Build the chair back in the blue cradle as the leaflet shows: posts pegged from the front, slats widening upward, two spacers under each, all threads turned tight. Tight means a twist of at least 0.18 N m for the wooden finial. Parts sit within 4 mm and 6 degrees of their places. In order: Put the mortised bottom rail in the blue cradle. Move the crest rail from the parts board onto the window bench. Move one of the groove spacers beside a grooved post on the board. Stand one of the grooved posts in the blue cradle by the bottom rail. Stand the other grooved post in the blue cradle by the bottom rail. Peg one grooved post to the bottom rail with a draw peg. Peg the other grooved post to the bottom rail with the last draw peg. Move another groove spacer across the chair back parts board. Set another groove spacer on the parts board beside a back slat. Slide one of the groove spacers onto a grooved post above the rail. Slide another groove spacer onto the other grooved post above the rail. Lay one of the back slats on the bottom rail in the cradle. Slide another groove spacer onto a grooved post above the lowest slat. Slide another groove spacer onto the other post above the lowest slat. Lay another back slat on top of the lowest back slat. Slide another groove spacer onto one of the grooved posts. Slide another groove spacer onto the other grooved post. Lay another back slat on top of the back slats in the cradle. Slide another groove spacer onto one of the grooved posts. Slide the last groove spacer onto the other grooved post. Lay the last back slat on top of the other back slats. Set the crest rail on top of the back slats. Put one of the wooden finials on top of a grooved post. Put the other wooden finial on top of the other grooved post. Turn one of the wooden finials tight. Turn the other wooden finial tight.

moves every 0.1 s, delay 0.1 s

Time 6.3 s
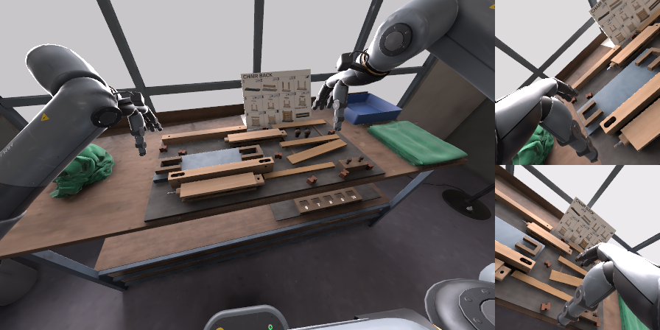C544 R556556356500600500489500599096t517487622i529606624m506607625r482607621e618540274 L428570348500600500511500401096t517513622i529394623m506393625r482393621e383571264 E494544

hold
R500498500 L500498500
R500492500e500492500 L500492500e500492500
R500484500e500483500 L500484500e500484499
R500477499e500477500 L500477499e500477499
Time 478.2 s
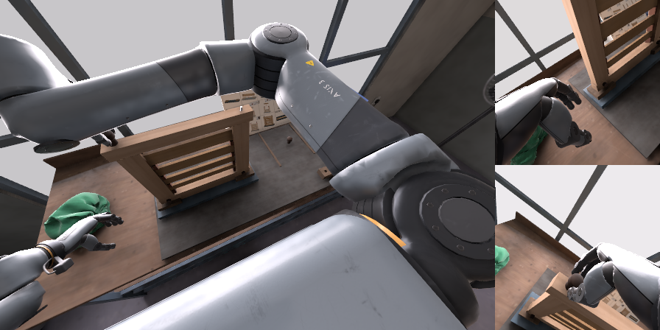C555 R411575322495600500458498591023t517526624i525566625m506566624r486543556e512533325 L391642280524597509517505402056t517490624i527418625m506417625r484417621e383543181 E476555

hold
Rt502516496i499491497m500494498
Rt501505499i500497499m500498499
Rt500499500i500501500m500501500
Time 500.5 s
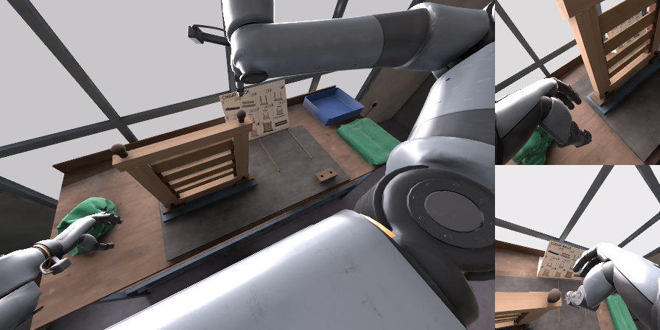C555 R496562359495599509508491599040t517519623i526575624m506575624r487540567e587525318 L390640280524597509517505402056t517490624i527418625m506417625r484417621e382543181 E476555

R500481500e500480500 L500481500e500481500
R500481500e500481500 L500481500e500482500
R500481500e500482500 L500481500e500481500
R500482500e501482500 L500482500e500482500
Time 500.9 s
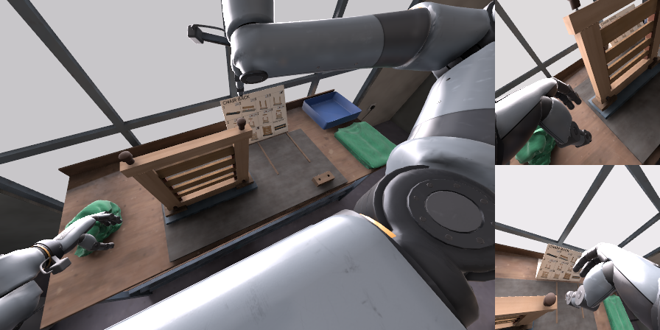C555 R496562359495599510508491599040t517519623i526575624m506575624r487540567e587525317 L390640280524597509517505402056t517490624i527418625m506417625r484417621e382543181 E476555

R500482500e501481500 L500482500e500482500
R500484500e501482500 L500484500e499484500
R500490500e501486500 L500490499e499490500
Le500497498
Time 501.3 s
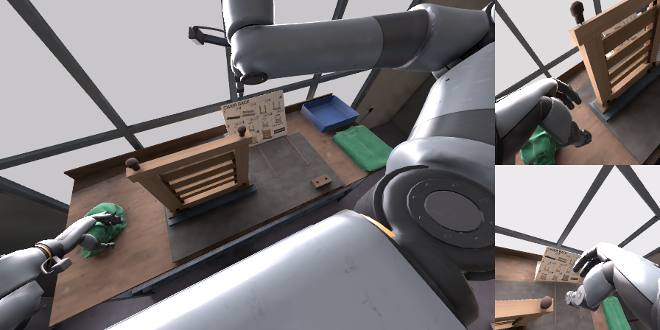C555 R496563359495599510508491599040t517519623i526575624m506575624r487540567e587525318 L390641280524597509517505402056t517490624i527418625m506417625r484417621e382543181 E476555

hold
R500500500
hold
hold
Li500499500
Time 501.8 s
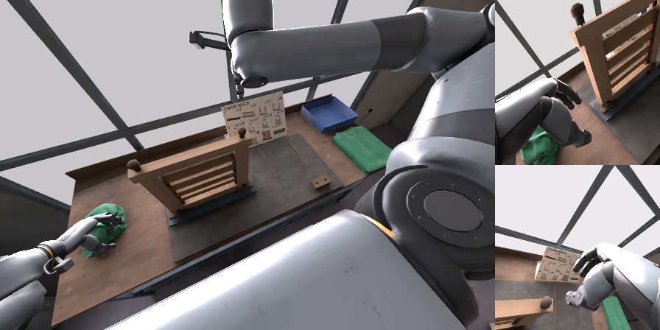C555 R496564359495599509508491599040t517519623i526575624m506575624r487540567e587525318 L390642280524597509517505402056t517490624i527418625m506417625r484417621e382544180 E476555

Lt500504501i501494501m500497501r500505499
Lt500513501i501489501m500489501r502522490
Lt500519499i502481499m500481500r503540468
Lt500518497i502482498m500480499r502536452
Lt500512497m500486499
